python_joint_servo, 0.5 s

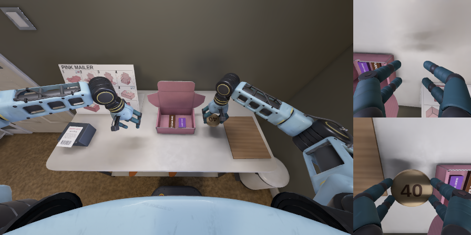R joints 57 44 -64 101 67 -96 -39, 472 -189 126, -1 -1 -100, 1 100 -1, 66, tips 19 -42 131, 19 40 131, -19 40 131, -19 -42 131. L joints 100 62 -111 121 86 -70 -32, 423 211 162, 9 -9 -99, 2 100 -9, 40, tips 18 28 131, 19 -28 131, -19 -28 131, -19 28 131. Torso joints 697. Base. Head 0 55. Camera 126 0 636, 57 0 -82, 0 -100 0
right.servo_j([0.996, 0.761, -1.121, 1.761, 1.175, -1.679, -0.673])
right.gripper.move(0.066)
right.move_thumb(0.019, -0.042, 0.131)
right.move_index(0.019, 0.040, 0.131)
right.move_middle(-0.019, 0.040, 0.131)
right.move_ring(-0.019, -0.042, 0.131)
left.servo_j([1.740, 1.089, -1.936, 2.111, 1.498, -1.224, -0.564])
left.gripper.move(0.040)
left.move_thumb(0.018, 0.028, 0.131)
left.move_index(0.019, -0.028, 0.131)
left.move_middle(-0.019, -0.028, 0.131)
left.move_ring(-0.019, 0.028, 0.131)
torso.move(0.697)
base.move(0.000, 0.000, 0.000)
head.move(0.000, 0.962)

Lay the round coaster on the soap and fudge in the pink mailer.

right.servo_j([1.104, 0.265, -1.197, 1.380, 1.076, -1.702, -0.559])
right.gripper.move(0.051)
right.move_thumb(0.018, -0.037, 0.130)
right.move_index(0.019, 0.034, 0.131)
right.move_middle(-0.019, 0.031, 0.131)
right.move_ring(-0.019, -0.034, 0.131)
left.servo_j([1.740, 1.091, -1.936, 2.113, 1.498, -1.223, -0.565])
left.gripper.move(0.039)
left.move_ring(-0.019, 0.027, 0.131)
head.move(-0.003, 0.961)
